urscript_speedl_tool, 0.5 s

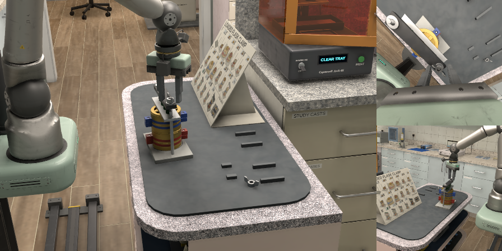R -63 540 1287, 0 100 0, 93 0 -37, 39. Base. Camera 741, -1 44 90, 100 3 0

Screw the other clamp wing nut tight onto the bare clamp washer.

speedl(in_tool([-0.012, 0.047, -0.077, -0.01, 0.01, 0.32]), a=5)
rq_move(164)
set_base([0.000, 0.000, 0.000])
